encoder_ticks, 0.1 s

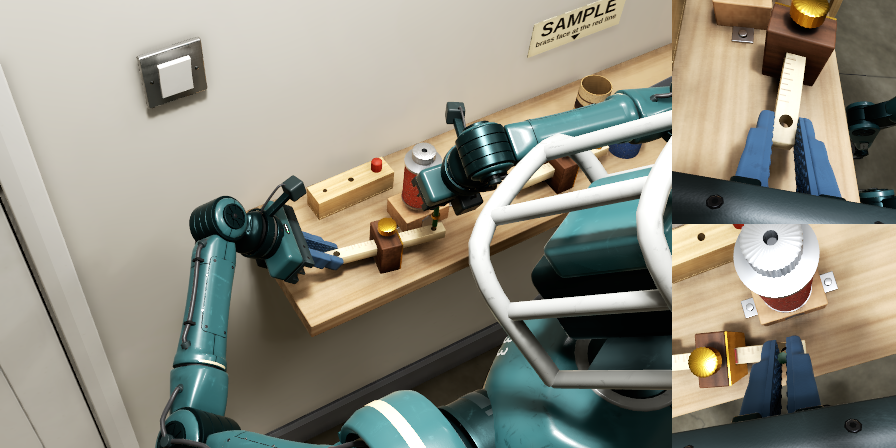R joints 90 34 -88 116 -115 91 86, 472 -104 112, 44 -5 -89, -9 -100 1, 6. L joints 49 27 -42 81 93 -84 115, 503 58 42, -13 -75 -65, -98 18 -1, 17. Torso joints 381. Base. Camera -217 445 1084, 56 -31 -76, -48 -88 1
3075,2439,1046,3369,735,3081,3027,6,2604,2353,1572,2965,3110,1096,3360,17,381,0,0,2048

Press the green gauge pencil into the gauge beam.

3070,2440,1033,3370,723,3069,3033,0,2604,2354,1573,2966,3110,1097,3360,0,381,0,0,2048
